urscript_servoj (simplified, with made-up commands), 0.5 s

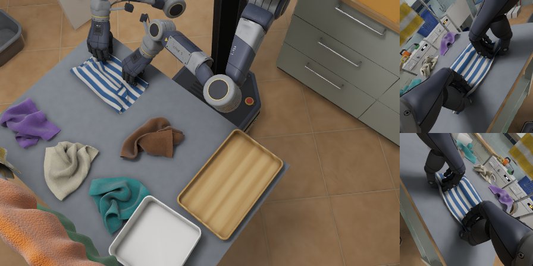R joints 88 -2 -62 123 28 -96 -43, 379 -234 15, 2 1 -100, 89 45 3, 16, tips 15 29 125, 21 60 125, 4 58 125, -13 58 122, -28 60 109. L joints 7 70 -102 104 29 -75 81, 383 -97 15, 3 -1 -100, -89 46 -3, 15, tips 15 -31 124, 21 -60 126, 4 -62 125, -13 -61 122, -28 -62 109. Torso joints 542. Base. Camera 766 494 1099, -30 -23 -93, -61 79 0
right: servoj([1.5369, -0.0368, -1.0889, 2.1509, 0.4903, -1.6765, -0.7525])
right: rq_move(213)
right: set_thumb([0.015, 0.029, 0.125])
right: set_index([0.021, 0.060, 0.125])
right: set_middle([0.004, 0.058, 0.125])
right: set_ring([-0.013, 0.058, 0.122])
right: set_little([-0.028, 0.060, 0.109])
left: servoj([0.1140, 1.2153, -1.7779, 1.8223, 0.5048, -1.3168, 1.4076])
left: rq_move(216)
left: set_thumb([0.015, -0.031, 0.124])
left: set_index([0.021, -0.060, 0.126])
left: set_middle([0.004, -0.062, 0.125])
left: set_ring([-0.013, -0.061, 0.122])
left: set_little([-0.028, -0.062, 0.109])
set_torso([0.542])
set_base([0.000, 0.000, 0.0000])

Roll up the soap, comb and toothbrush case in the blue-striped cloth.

right: servoj([1.5378, -0.0413, -1.0874, 2.1468, 0.4896, -1.6709, -0.7586])
right: rq_move(255)
right: set_thumb([0.015, 0.040, 0.124])
right: set_index([0.021, 0.050, 0.126])
right: set_middle([0.004, 0.048, 0.126])
right: set_ring([-0.013, 0.047, 0.122])
right: set_little([-0.027, 0.050, 0.109])
left: servoj([0.1141, 1.2139, -1.7803, 1.8218, 0.5051, -1.3168, 1.4080])
left: rq_move(255)
left: set_thumb([0.015, -0.038, 0.124])
left: set_index([0.021, -0.049, 0.125])
left: set_middle([0.004, -0.053, 0.125])
left: set_ring([-0.013, -0.051, 0.122])
left: set_little([-0.028, -0.053, 0.109])
set_base([0.000, 0.000, -0.0001])
